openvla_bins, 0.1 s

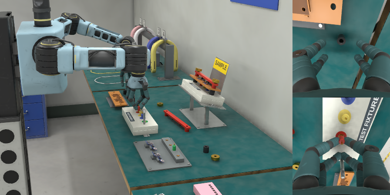R -39 34 1738, -4 95 30, -91 9 -39, 5, tips 19 -10 129, 19 11 130, -19 5 130, -19 -5 130. L -93 -60 2075, 0 95 31, -32 -29 90, 60, tips 19 38 131, 19 -38 131, -19 -38 131, -19 38 131. Base. Camera 1436, 0 -95 -31

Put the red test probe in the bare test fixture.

128 130 129 128 128 128 0 128 128 128 128 128 128 128 128 128 128 128 128 128 128 128 128 128 128 137 128 128 128 128 128 128 128 128 128 128 128 128 128 128 128
